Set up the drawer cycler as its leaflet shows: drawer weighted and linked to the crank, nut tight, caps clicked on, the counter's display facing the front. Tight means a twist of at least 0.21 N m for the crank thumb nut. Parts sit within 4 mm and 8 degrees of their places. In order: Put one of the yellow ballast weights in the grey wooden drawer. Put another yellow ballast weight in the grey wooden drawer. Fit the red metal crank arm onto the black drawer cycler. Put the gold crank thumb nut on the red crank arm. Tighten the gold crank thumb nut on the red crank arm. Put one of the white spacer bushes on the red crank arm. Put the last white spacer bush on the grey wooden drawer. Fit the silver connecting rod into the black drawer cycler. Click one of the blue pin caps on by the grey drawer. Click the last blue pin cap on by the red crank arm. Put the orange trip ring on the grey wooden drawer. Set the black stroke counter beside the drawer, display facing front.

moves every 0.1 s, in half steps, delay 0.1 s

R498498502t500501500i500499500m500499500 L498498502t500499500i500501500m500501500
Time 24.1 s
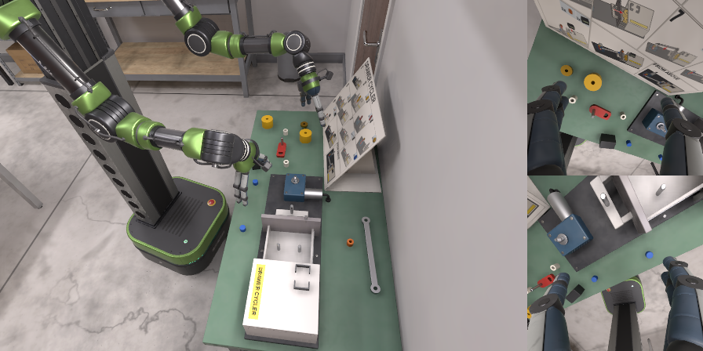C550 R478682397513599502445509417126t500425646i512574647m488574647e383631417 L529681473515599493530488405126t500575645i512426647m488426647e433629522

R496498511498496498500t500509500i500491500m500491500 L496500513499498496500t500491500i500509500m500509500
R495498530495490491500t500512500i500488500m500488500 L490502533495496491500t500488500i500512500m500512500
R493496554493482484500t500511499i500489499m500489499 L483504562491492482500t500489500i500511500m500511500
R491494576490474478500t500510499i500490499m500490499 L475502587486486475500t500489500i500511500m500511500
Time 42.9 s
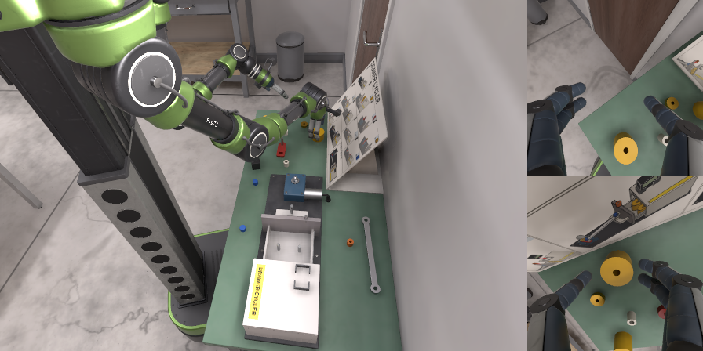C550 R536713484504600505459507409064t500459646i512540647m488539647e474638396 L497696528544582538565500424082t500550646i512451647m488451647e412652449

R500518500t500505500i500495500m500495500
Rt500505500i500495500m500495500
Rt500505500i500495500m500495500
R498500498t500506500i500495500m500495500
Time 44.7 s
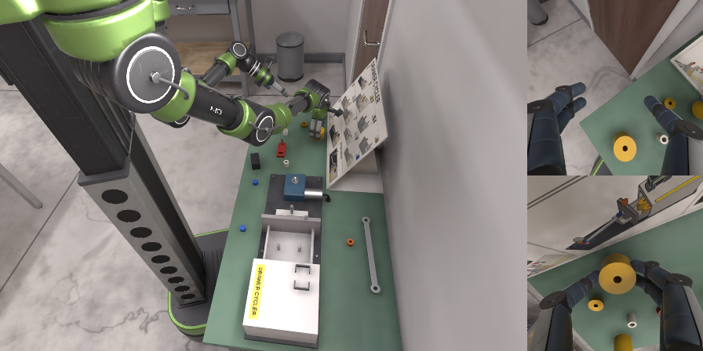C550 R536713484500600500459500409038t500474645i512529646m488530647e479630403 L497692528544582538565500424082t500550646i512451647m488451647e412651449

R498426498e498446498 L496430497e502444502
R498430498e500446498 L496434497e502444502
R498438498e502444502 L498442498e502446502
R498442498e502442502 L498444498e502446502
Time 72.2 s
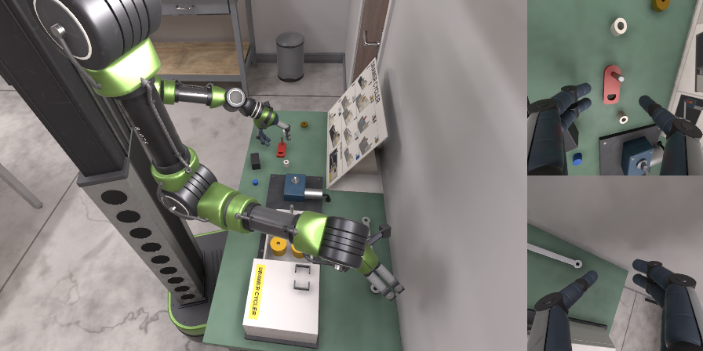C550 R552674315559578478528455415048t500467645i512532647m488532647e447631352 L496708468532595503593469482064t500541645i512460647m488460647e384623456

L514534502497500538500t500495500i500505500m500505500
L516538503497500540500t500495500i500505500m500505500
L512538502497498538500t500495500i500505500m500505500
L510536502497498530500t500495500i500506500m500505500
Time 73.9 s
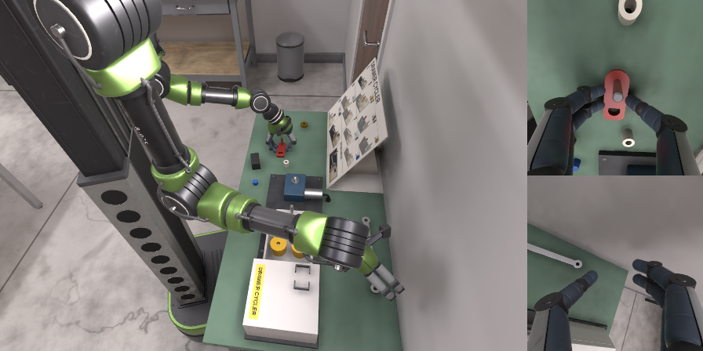C550 R552674315559578478528455415048t500467645i512532647m488532647e447631352 L499720468500600500599500483027t500522645i512479646m488479646e403629460

L498492500t500478491
L498476500
L498450500
L498422502
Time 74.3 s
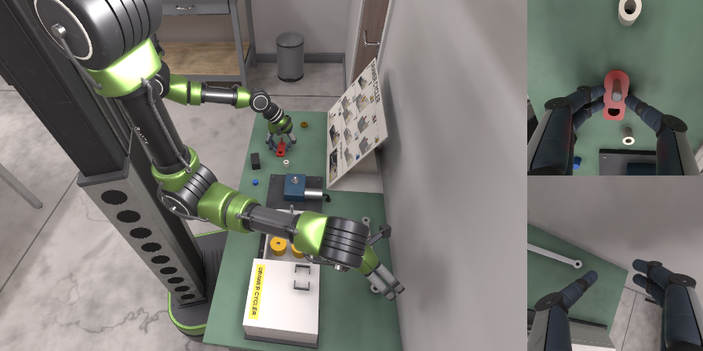C550 R552674315559578478528455415048t500467645i512532647m488532647e447631352 L499718468500600500599500483026t500522644i512479646m488479646e403629460

L497400495506510501500
L500386488520528503500
L500402476533550506500
L502436468547568508500
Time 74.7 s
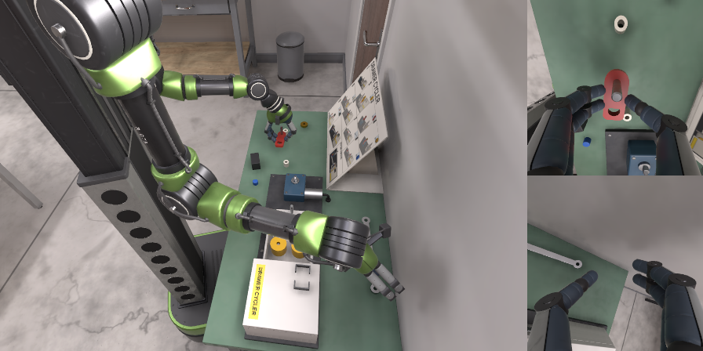C550 R552674315559578478528455415048t500467645i512532647m488532647e447631352 L499703467499600505597502475026t500522644i512479646m488479646e398628460

L502470464555578512500
L503488462557584512500
L501496462557586512500
L499500461557588512500
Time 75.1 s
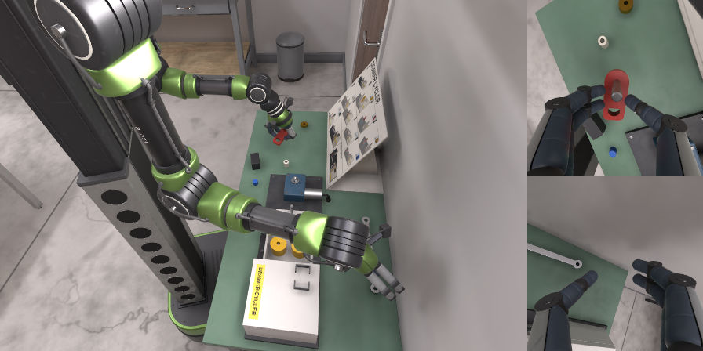C550 R552674315559578478528455415048t500467645i512532647m488532647e447631352 L499697462502594535577520440026t500522644i512479646m488479646e399629466

L497502461555590512500
L499500461553592511500
L499502461551592513500
L498502463548592515500
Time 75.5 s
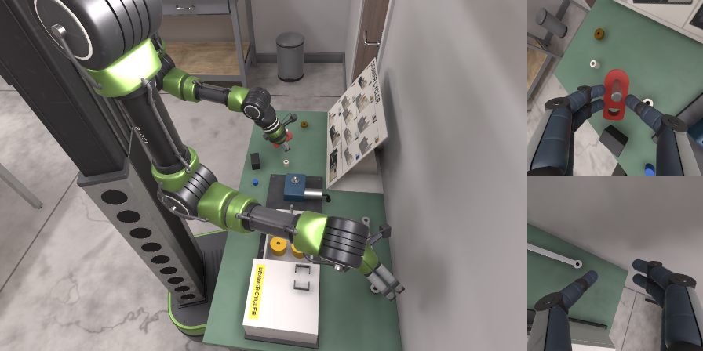C550 R552674315559578478528455415048t500467645i512532647m488532647e447631352 L500697456520580557539547421026t500522644i512479646m488479646e402629470

L498502463548592515500
L496502465546592516500
L496500467546594518500
L496500467543594520500
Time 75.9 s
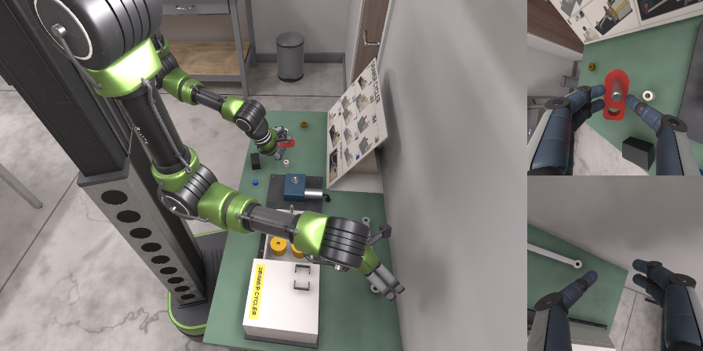C550 R552674315559578478528455415048t500467645i512532647m488532647e447631352 L500697451545566560494569428026t500522644i512479646m488479646e404629473

L498500467543594522500
L498500467541594523500
L500500467540594525500
L500498467540594525500
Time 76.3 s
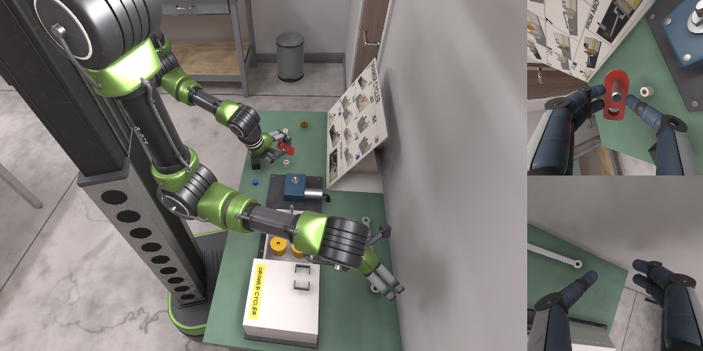C550 R552674315559578478528455415048t500467645i512532647m488532647e447631352 L501697445566560545454580460026t500522644i512479646m488479646e404629475

L500498467540594527500
L500498467538594529500
L502498468537594533500
L504498468537594535500
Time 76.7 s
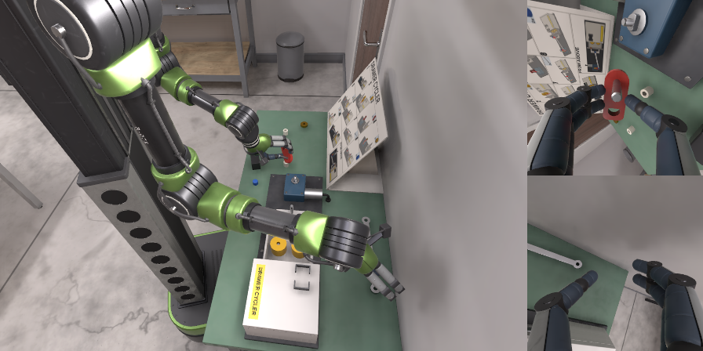C550 R552674315559578478528455415048t500467645i512532647m488532647e447631352 L501697439574564521434575508026t500522644i512479646m488479646e404629476

L504496466536592537500
L504496466536592539500
L504496464536592541500
L506496465535590543500
